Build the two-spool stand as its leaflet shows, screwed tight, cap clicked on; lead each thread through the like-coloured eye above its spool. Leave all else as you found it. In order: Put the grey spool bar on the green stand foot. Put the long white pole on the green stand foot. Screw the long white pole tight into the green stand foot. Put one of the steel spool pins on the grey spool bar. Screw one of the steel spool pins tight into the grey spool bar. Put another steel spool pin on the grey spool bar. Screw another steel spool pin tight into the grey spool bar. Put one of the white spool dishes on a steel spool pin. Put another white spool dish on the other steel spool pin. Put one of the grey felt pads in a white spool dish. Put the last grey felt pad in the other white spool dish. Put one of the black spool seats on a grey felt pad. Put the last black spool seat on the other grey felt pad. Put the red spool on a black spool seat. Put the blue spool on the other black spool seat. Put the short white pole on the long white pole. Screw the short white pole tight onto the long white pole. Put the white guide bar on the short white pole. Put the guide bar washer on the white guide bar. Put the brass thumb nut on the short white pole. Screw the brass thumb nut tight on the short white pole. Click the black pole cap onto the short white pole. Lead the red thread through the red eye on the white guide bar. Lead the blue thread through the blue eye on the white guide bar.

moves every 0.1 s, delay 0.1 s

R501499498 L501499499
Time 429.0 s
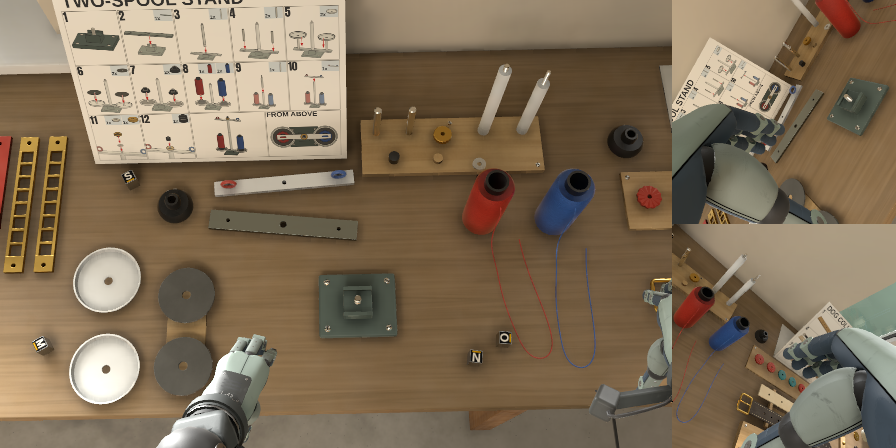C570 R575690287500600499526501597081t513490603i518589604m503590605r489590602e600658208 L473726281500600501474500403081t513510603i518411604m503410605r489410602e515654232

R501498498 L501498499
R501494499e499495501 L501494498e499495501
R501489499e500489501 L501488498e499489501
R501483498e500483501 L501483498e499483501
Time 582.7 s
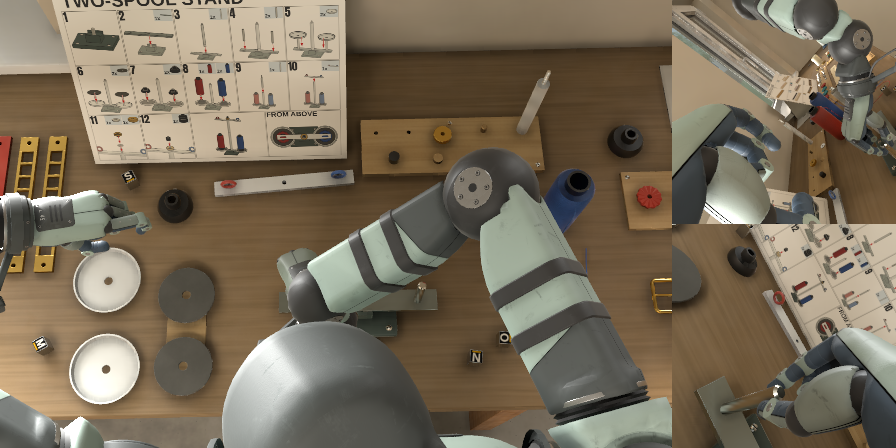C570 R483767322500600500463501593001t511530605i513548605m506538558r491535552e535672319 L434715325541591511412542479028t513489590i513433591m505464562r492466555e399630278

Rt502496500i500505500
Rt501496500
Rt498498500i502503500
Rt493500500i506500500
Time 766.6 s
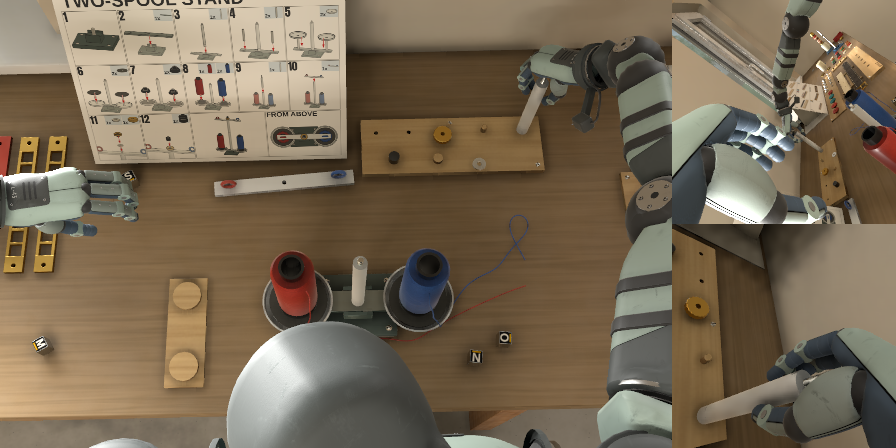C570 R574762398500600499428501569016t513526605i520556605m505553606r492534556e584686317 L433699325541590511412543479045t513489605i518432606m503432606r490431602e379668250

Rt500501500i500495500m500499500
Ri500492499m500500499
Rt500508498i500496499m500496498r500500499
Rt501515495i499495498m500493497r500500498
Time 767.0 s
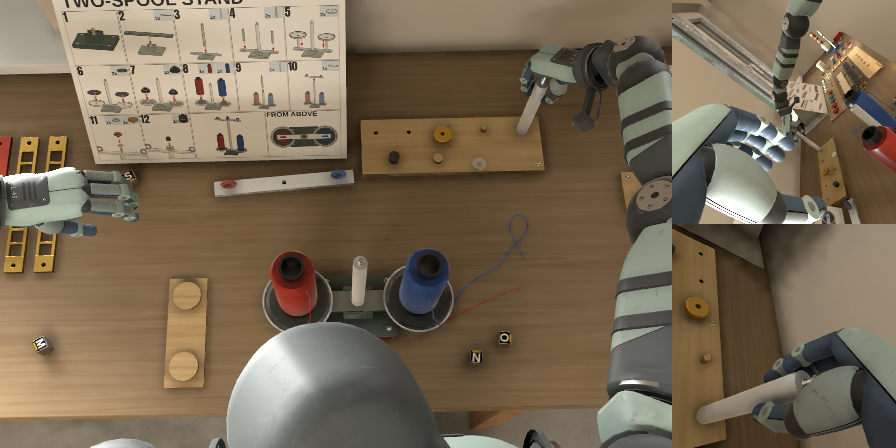C570 R574762398500600499428501569014t512525605i520552606m505551606r492534556e584686317 L433699325541590511412543479045t513489605i518432606m503432606r490431602e379668250

Rt502513496i499497498m500495498r500500497
Rt502513496i499495498m500495498
Rm500494498r500500498
Rr500500498
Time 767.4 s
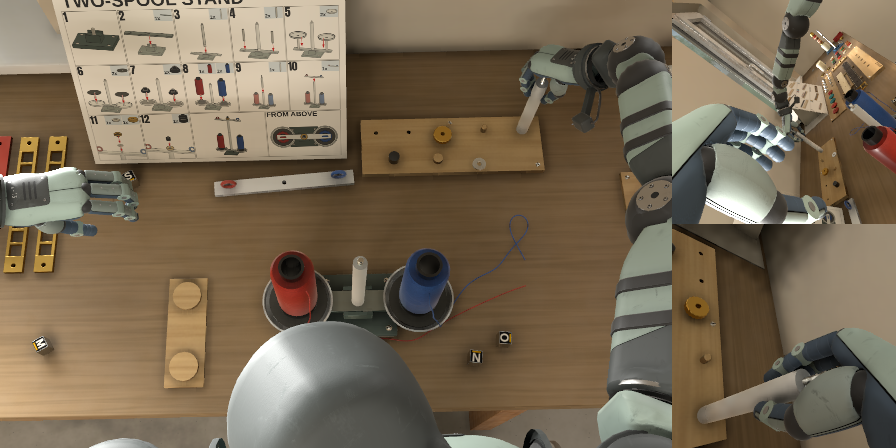C570 R574762398500600499428501569012t513527605i521553606m506550605r492534553e584686317 L433699325541590511412543479045t513489605i518432606m503432606r490431602e379668250

Rr500500498
Ri498494498r500500498
hold
Rr500500498
hold
R500498496
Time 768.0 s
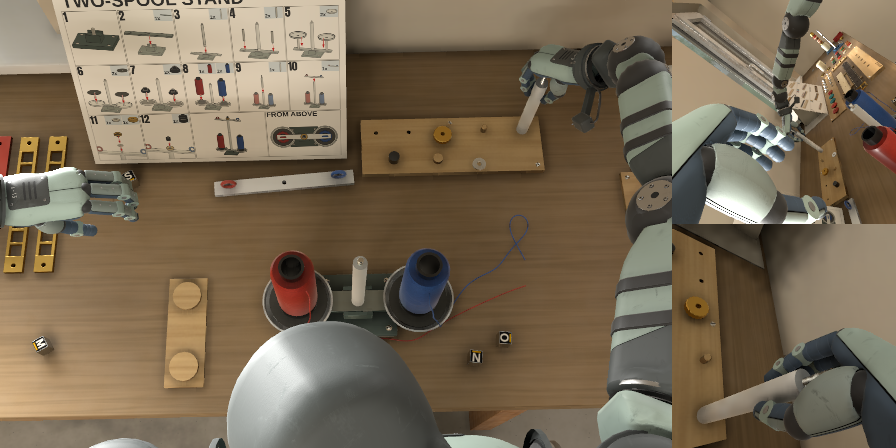C570 R574762398500600499428501569012t513527605i520553605m506550605r492534550e584686317 L433699325541590511412543479045t513489605i518432606m503432606r490431602e379668250

Rt501513496r500501498
hold
hold
Ri499493498m499493497r500501499
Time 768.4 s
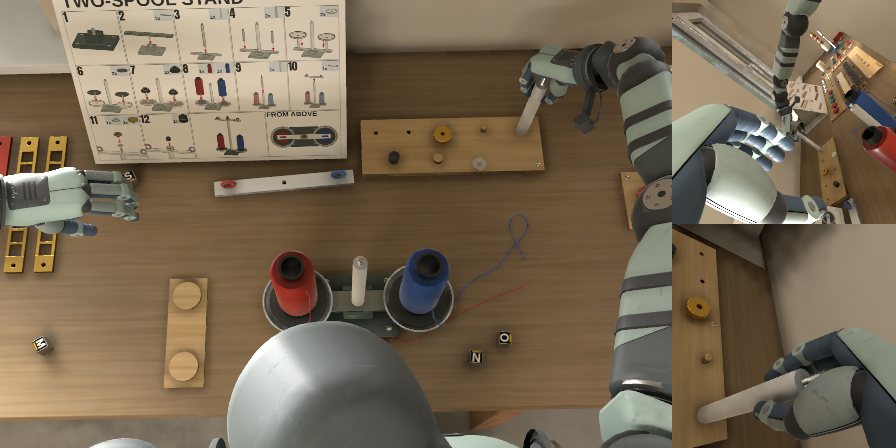C570 R574762398500600499428501569012t513527605i520553605m506550605r492534548e585685317 L433699325541590511412543479045t513489605i518432606m503432606r490431602e379668250

Rt502514496
Rr500501500
Rr500501500
hold
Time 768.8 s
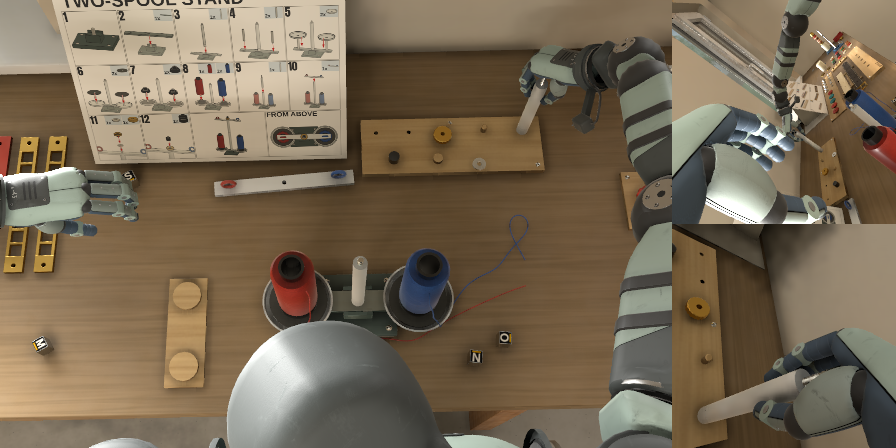C570 R574762398500600499428501569011t513527605i520553606m505550605r492535547e585685317 L433699325541590511412543479045t513489605i518432606m503432606r490431602e379668250

hold
Rt501512496i499494498m500494497
hold
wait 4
R501489498
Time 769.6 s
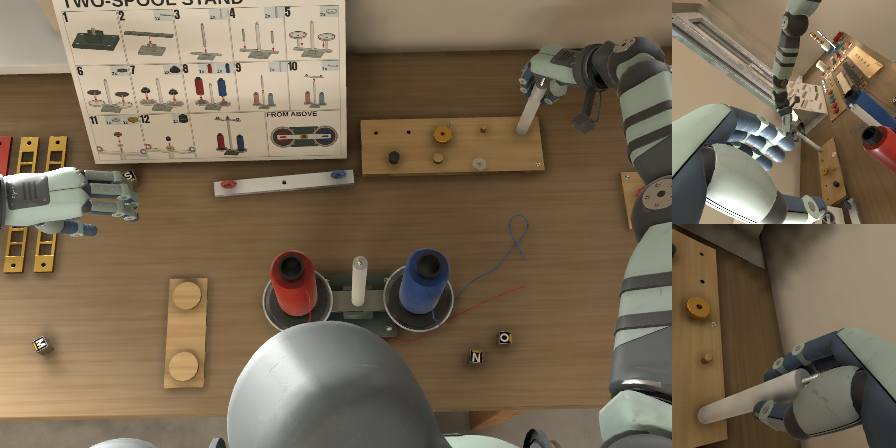C570 R574762398500600499428501569012t513527605i520553605m505550605r492536547e585685317 L433699325541590511412543479045t513489605i518432606m503432606r490431602e379668250

R500479497
R495472492500498500500
R488470484500495500500
R479470475500491500500t501514495i499493498m500493497e522466491
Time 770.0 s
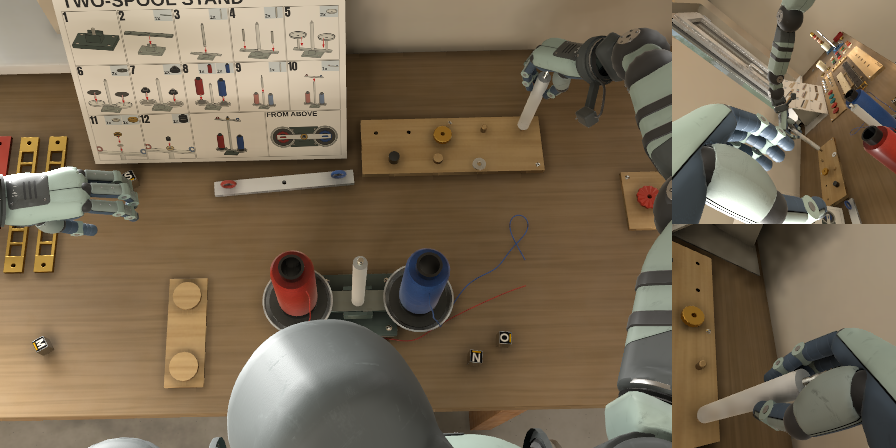C570 R573756397500600499427501568012t513527605i520553605m505550605r492536547e589677317 L433699325541590511412543479045t513489605i518432606m503432606r490431602e379668250

R472472468500487500500t501516495i498492498e519470489
R468473464500485500500m500492497e517472488
R467472463500486500500
R467473464499486500500m499492496
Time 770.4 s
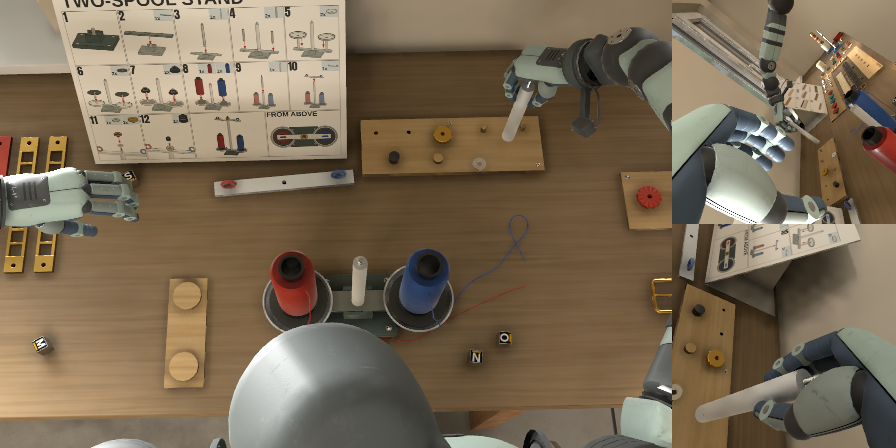C570 R561743383501600500415501553011t513528605i520553606m506550605r492536547e600660310 L433699325541590511412543479045t513489605i518432606m503432606r490431602e379668250

R468473464499486500500
R468473463499485501500
R468473463500485501500
R468474464500486500500
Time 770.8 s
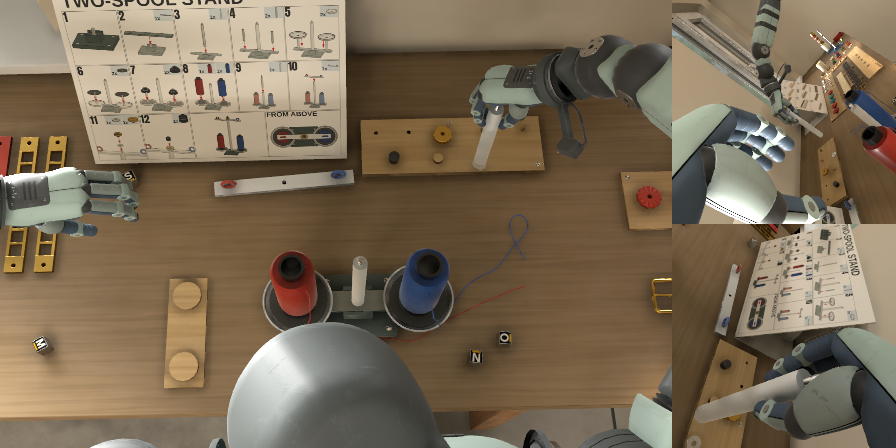C570 R549733370501600499407501537011t513528605i520553606m505549605r492536547e602652307 L433699325541590511412543479045t513489605i518432606m503432606r490431602e379668250

R468474464500486500500
R467473464499486500500
R468473464499486500500e494486498
R468473464499486501500
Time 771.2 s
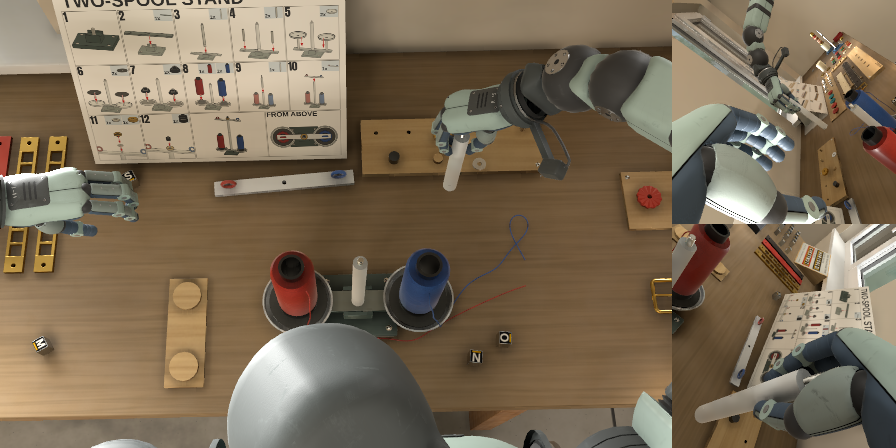C570 R533720353501600499401501515011t513528605i520553606m505549605r492536547e600642304 L433699325541590511412543479045t513489605i518432606m503432606r490431602e379668250

R468473464500486501500
R468473464500486500500
R468473463500485500500
R469474463500486500500
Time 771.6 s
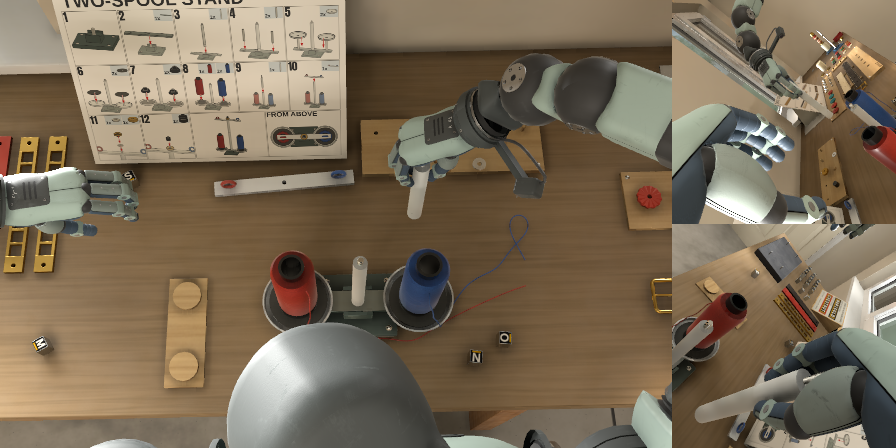C570 R519709338501600499400501494011t513528605i520553606m505549605r492536547e596635303 L433699325541590511412543479045t513489605i518432606m503432606r490431602e379668250

R470475465500486500500
R474480470499488500500
R480487475499491501500
R489500485500495501500
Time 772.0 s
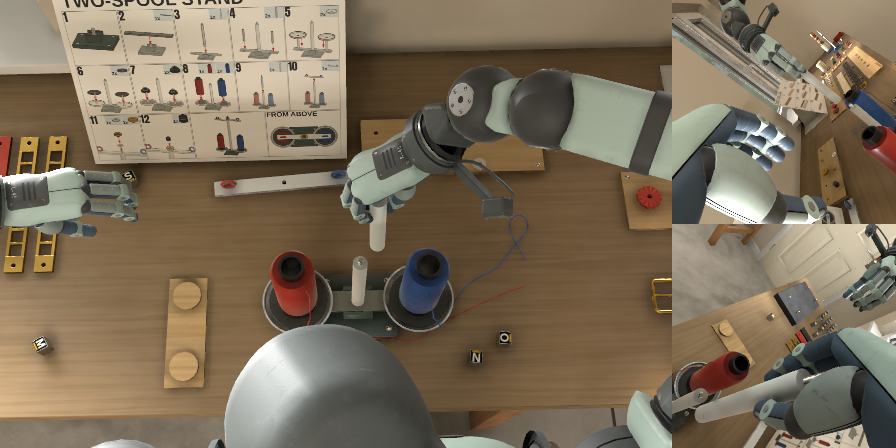C570 R508701326502600499403501477011t513528605i520553606m505549605r492536547e591630303 L433699325541590511412543479045t513489605i518432606m503432606r490431602e379668250

R497510494
R501509499
hold
R501499499
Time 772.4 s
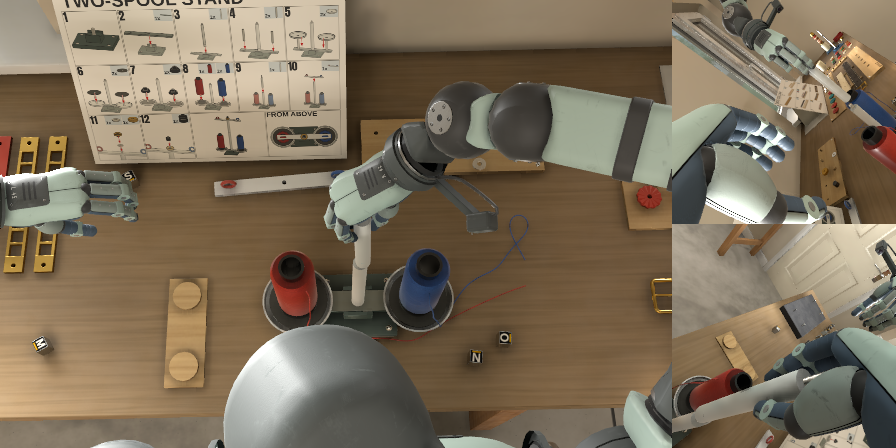C570 R505703323501600499404501473011t513528605i520553606m505549605r492536547e589630305 L433699325541590511412543479045t513489605i518432606m503432606r490431602e379668250

hold
hold
R500499501
R499500503
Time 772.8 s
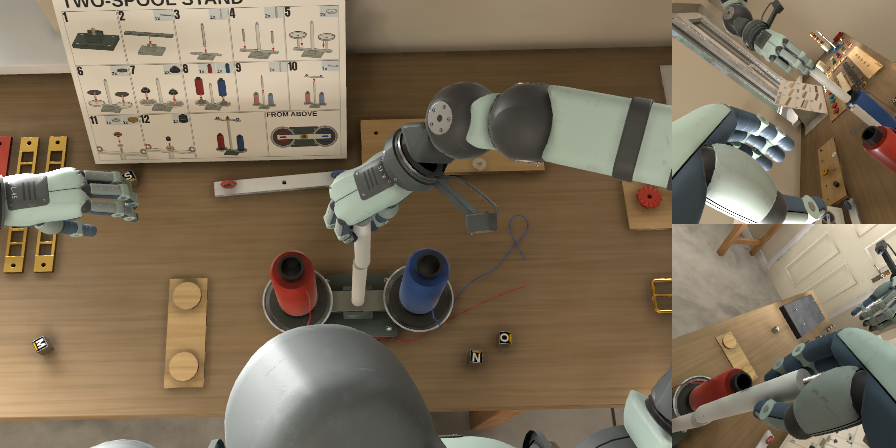C570 R505703322501600499404501473011t513528605i520553606m505549605r492536547e589630305 L433699325541590511412543479045t513489605i518432606m503432606r490431602e379668250

R499501502
R500502500
R501503499
R502503498t500516495i499491497
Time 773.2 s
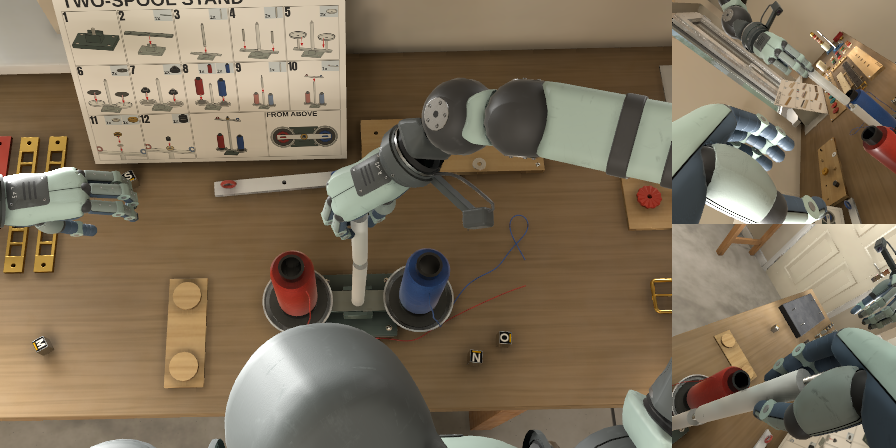C570 R504703324501600499404501473011t513528605i520553606m505549605r492536547e587631305 L433699325541590511412543479045t513489605i518432606m503432606r490431602e379668250

R502503498
R501502499
R501503499
R501503499
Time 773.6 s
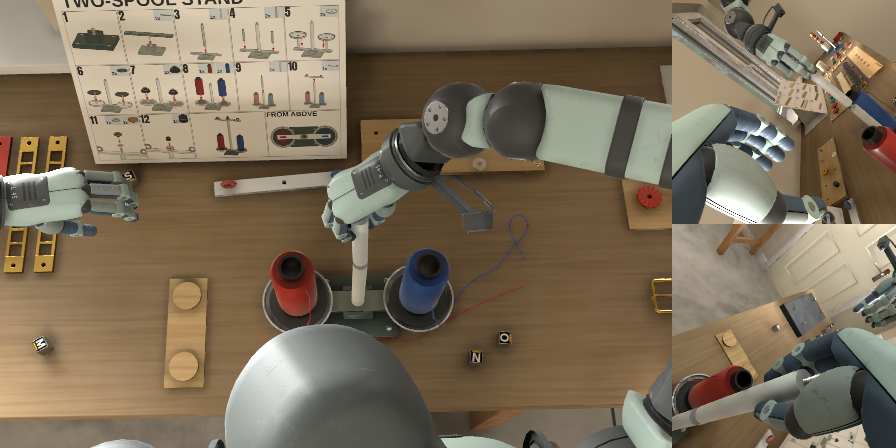C570 R504705324501600499404501473011t512528605i520553606m505549605r492536547e587631306 L433699325541590511412543479045t513489605i518432606m503432606r490431602e379668250

R501503499
R501502499
R502502499
R502502498
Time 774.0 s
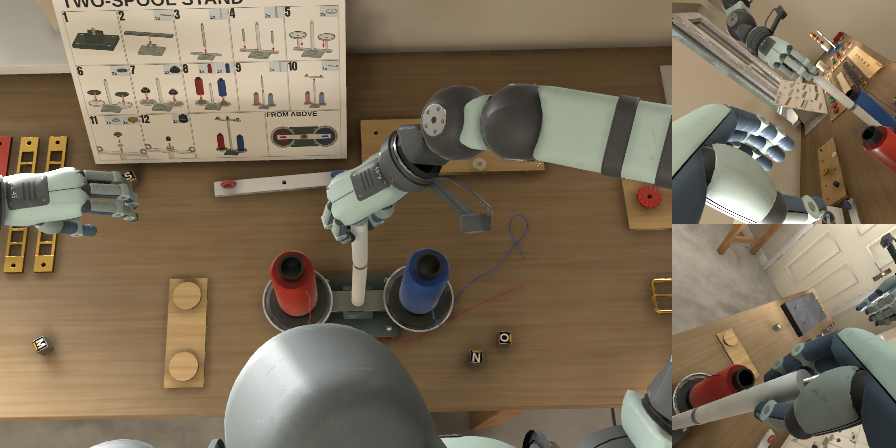C570 R504706324501600499404501473011t512528605i520553606m505549605r492536547e587632306 L433699325541590511412543479045t513489605i518432606m503432606r490431602e379668250

R501502498
R501502499
hold
R500499499t502516494m500495498
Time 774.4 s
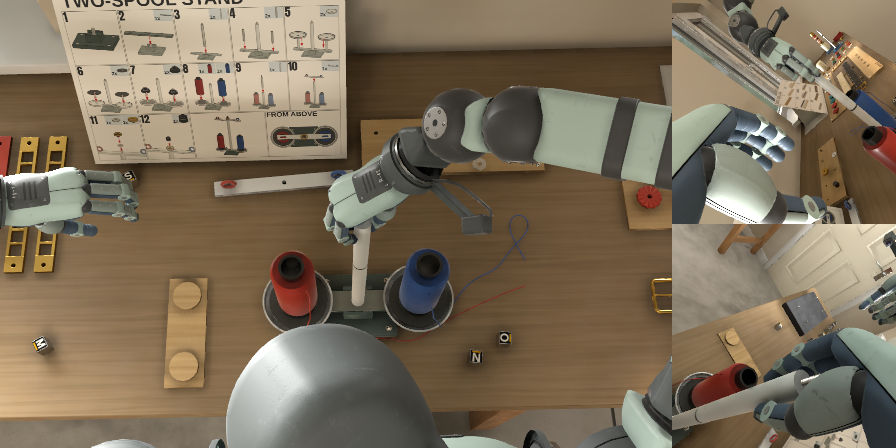C570 R504707323501600499404501473010t512527605i520552605m505548604r492536547e587632307 L433699325541590511412543479045t513489605i518432606m503432606r490431602e379668250

hold
hold
hold
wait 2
R500499498500505500500t503519493
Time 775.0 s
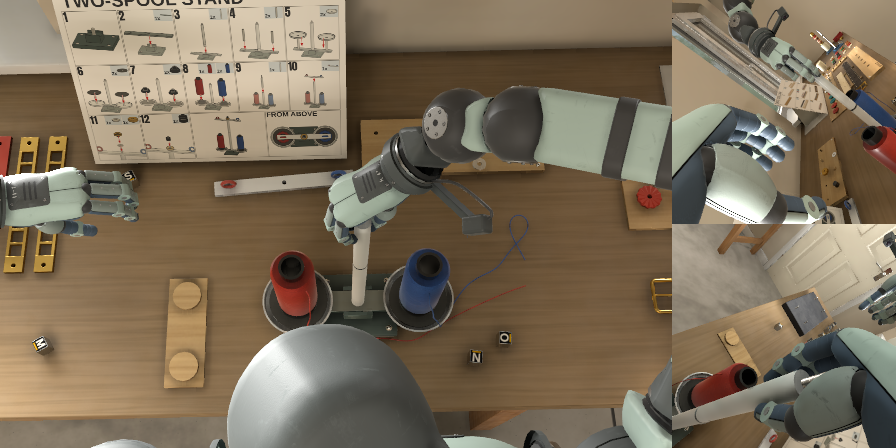C570 R504707324501600499404501473010t512527605i520552605m505548604r492536547e587632307 L433699325541590511412543479045t513489605i518432606m503432606r490431602e379668250

R501499497500514500500t503520493i498491497
R501499497500531500500m500494498
R500499497500546500500
R500499496500553500500
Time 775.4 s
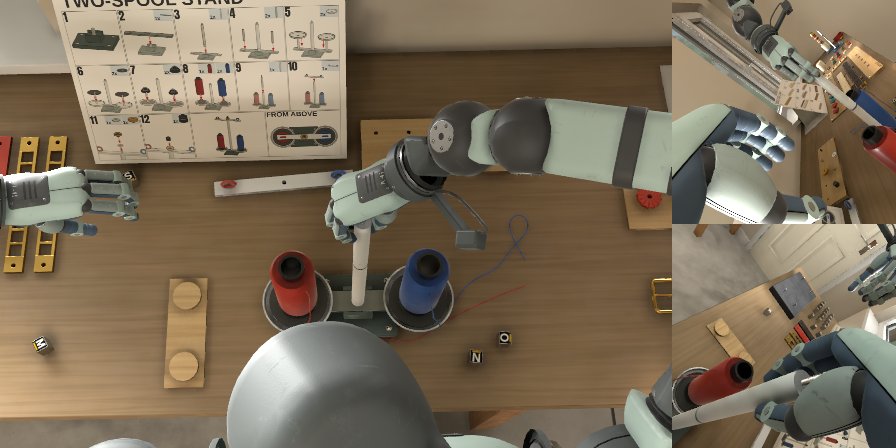C570 R505707323501600499400501504010t511527605i520552605m505548605r492536547e590630304 L433699325541590511412543479045t513489605i518432606m503432606r490431602e379668250

R499499496500551501500t503515495i499494498m500496498e482480494
R499499497500534501500t501505499i500498499m500498499e482486497
R498499497t501500500i500501500m500500499
Rt501500500
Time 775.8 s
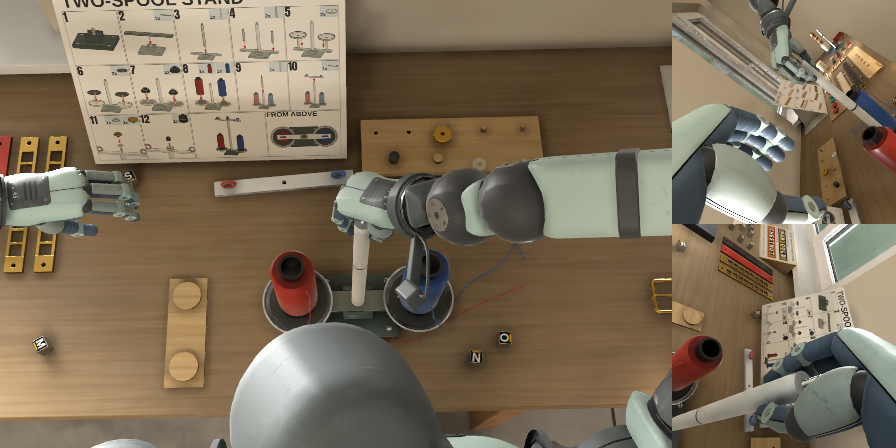C570 R505707323501600499418501557011t510526605i520551605m505548605r492536547e586625302 L433699325541590511412543479045t513489605i518432606m503432606r490431602e379668250

R500500498500496500500t502500500i500502500m500501500
R501500498500480500500i500502500m500501500
R501500498500462500500t502498499i500504500m500503500
R501500499500453500500t503495499i500507500m500509500r500499502
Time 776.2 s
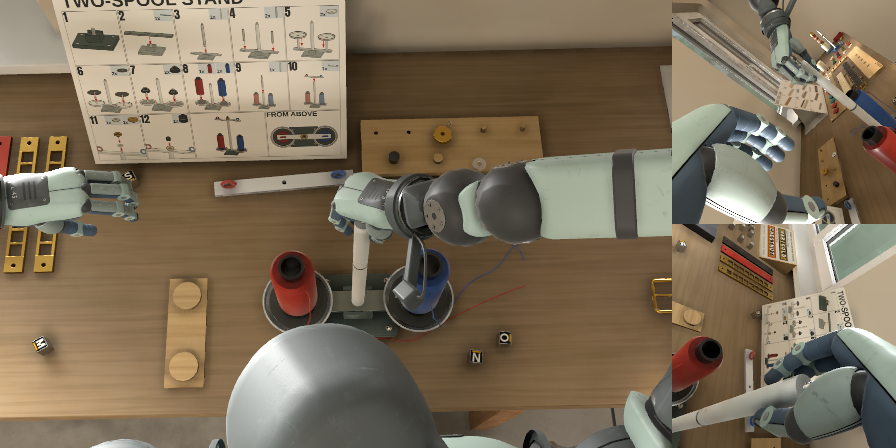C570 R504707323501600499413501549015t510523605i520553605m505550605r492536547e587626302 L433699325541590511412543479045t513489605i518432606m503432606r490431602e379668250

R501500499500451501500t503494499m500511500r500499504
R501499499500451501500t502496500m500508501r500499504
R501499499500451500500t500499500i500501500m500503500r500499505
R501500499500450500500r500499504e467499514
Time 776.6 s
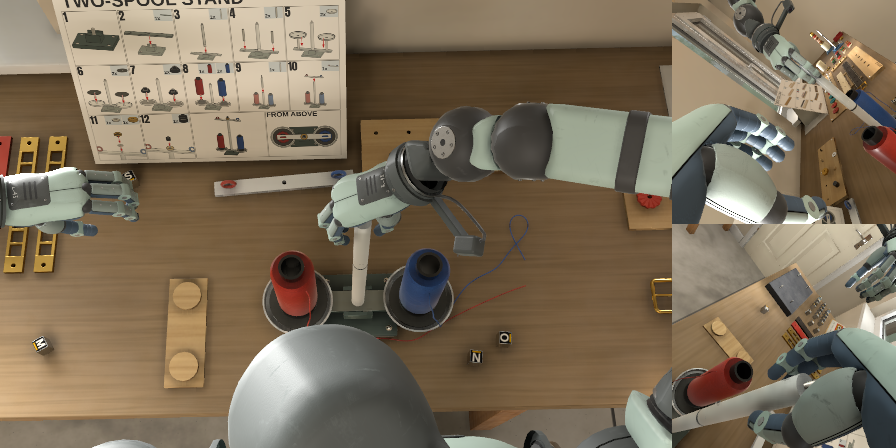C570 R504708323501600499402500481029t513518604i520560605m505560605r492535550e588632306 L433699325541590511412543479045t513489605i518432606m503432606r490431602e379668250

R501500498500450500500r500499504
R501500498500451500500
R501500498500451500500t500502500i500499500m500499500
R501499498500451501500t500505500i500496500m500496500
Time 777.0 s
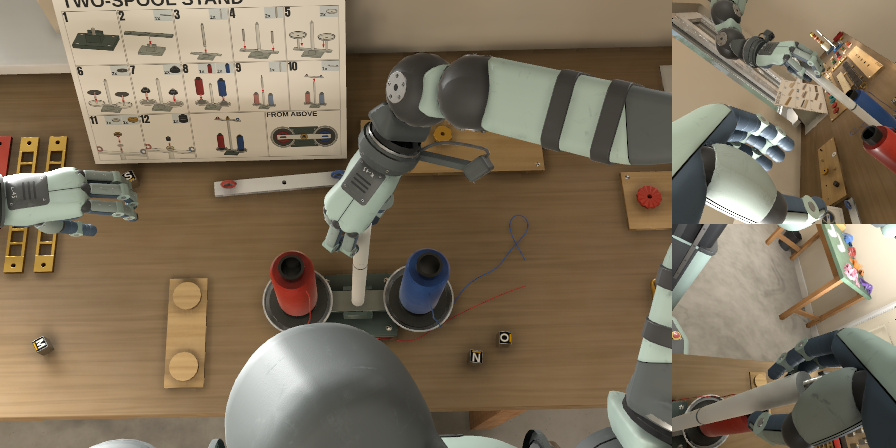C570 R504708323501600499439500421029t512519604i520560605m505560605r492534555e572629310 L433699325541590511412543479045t513489605i518432606m503432606r490431602e379668250

R501499498500454500500
R502500498500472500500t500504500i500496500m500496500
R502500498500490500500t500504500i500496500m500496500
Ri500496500m500496500
